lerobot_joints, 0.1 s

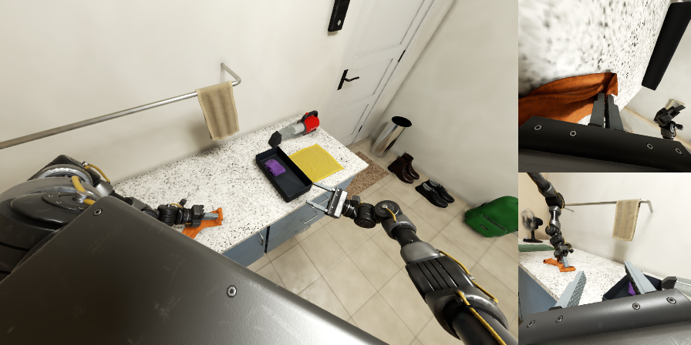R joints 41 14 -48 43 -63 49 157, 539 -10 439, 0 100 9, 93 -3 38, 70. L joints 28 66 -109 95 30 7 -41, 334 362 277, 55 -57 -61, 42 -44 79, 4. Torso joints 939. Base. Head 25 52. Camera 118 32 1041, 56 26 -79, 42 -91 0
{"right_j1.pos": 41.5, "right_j2.pos": 13.7, "right_j3.pos": -48.3, "right_j4.pos": 43.3, "right_j5.pos": -63.4, "right_j6.pos": 48.6, "right_j7.pos": 157.3, "right_grip.pos": 63, "left_j1.pos": 28.0, "left_j2.pos": 66.5, "left_j3.pos": -108.9, "left_j4.pos": 95.2, "left_j5.pos": 30.0, "left_j6.pos": 7.4, "left_j7.pos": -40.8, "left_grip.pos": 4, "t1.pos": 938.8, "forward.pos": 0.0, "left.pos": 0.0, "turn_left.pos": 0.0, "pan.pos": 25.0, "tilt.pos": 52.0}

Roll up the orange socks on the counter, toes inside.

{"right_j1.pos": 41.6, "right_j2.pos": 13.7, "right_j3.pos": -48.4, "right_j4.pos": 43.2, "right_j5.pos": -63.3, "right_j6.pos": 48.8, "right_j7.pos": 157.2, "right_grip.pos": 63, "left_j1.pos": 27.1, "left_j2.pos": 65.9, "left_j3.pos": -108.6, "left_j4.pos": 93.8, "left_j5.pos": 31.5, "left_j6.pos": 9.2, "left_j7.pos": -40.2, "left_grip.pos": 3, "t1.pos": 938.9, "forward.pos": 0.0, "left.pos": 0.1, "turn_left.pos": 0.0, "pan.pos": 24.9, "tilt.pos": 52.0}
